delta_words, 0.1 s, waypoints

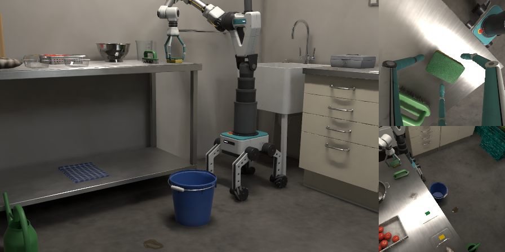R -108 119 2707, 0 100 0, 71 0 -71, 111, tips 0 -59 200, 55 32 200, -55 32 200. Base. Camera 1050, 0 21 98, 100 -1 0

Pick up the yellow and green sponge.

R down 10 tipaway 0 close 12t500508500i494496500m506496500 B500500500
